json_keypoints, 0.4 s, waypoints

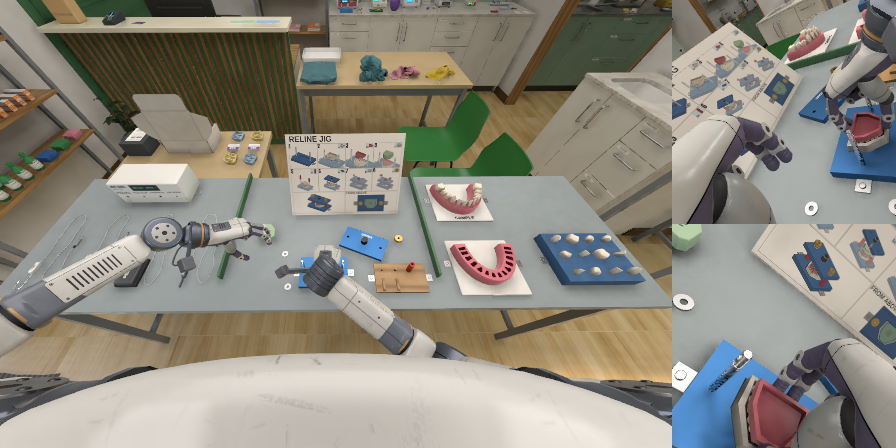R 427 42 46, 0 0 -100, 100 -1 0, 44, tips 15 16 124, 24 75 125, 6 75 125, -10 43 56, -22 42 51. L 441 230 148, 2 -32 -95, -59 76 -27, 61, tips 15 -9 124, 23 -84 125, 7 -85 125, -10 -40 66, -21 -39 59. Base. Head 0 54. Camera 123 0 713, 58 0 -81, 0 -100 0
{"right": {"points": [426.3, 42.4, 165.7, 394.9, 42.3, 45.6, 458.5, 41.9, 45.8], "thumb": [15.3, 16.4, 124.4], "index": [23.9, 74.9, 125.4], "middle": [5.8, 75.2, 125.2], "ring": [-10.0, 43.2, 55.7], "little": [-21.8, 41.7, 50.9]}, "left": {"points": [438.6, 268.4, 261.8, 417.3, 260.5, 137.2, 464.9, 198.9, 159.3], "thumb": [14.9, -8.7, 124.2], "index": [23.5, -84.3, 125.3], "middle": [6.5, -84.8, 125.1], "ring": [-9.8, -40.3, 65.8], "little": [-21.1, -38.9, 59.2]}, "base": [0.0, 0.0, 0.000], "head": [0.002, 0.949]}

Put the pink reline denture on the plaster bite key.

{"right": {"points": [426.3, 42.5, 165.4, 402.0, 42.2, 45.3, 451.5, 42.0, 45.5], "thumb": [16.3, 22.4, 123.4], "index": [23.4, 71.9, 124.8], "middle": [5.8, 72.2, 124.2], "ring": [-10.2, 43.5, 55.5], "little": [-21.4, 41.7, 50.9]}, "left": {"points": [443.8, 268.4, 257.2, 422.0, 263.3, 131.5, 476.9, 199.5, 154.9], "thumb": [14.9, -5.7, 124.2], "index": [23.5, -88.3, 125.2], "middle": [6.5, -88.8, 125.1], "ring": [-9.9, -39.6, 65.2], "little": [-20.8, -38.9, 59.2]}, "base": [0.0, 0.1, 0.000]}
